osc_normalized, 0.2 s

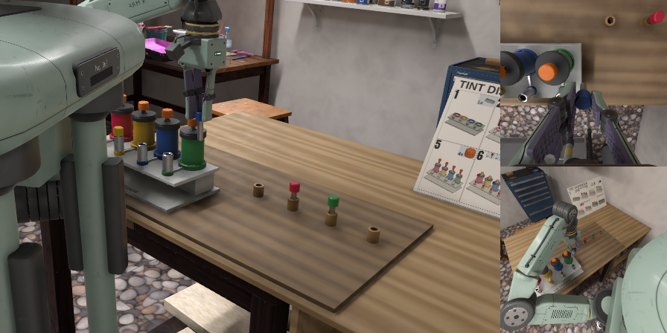R 474 -218 214, 1 -1 -100, -57 -82 0, 20. Base. Camera -534 -393 498, 93 6 -36, 9 -99 6

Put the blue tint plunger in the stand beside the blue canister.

[-0.066, 0.277, 0.032, 0.000, 0.000, 0.000, 0.83, 0.000, 0.000, 0.000]
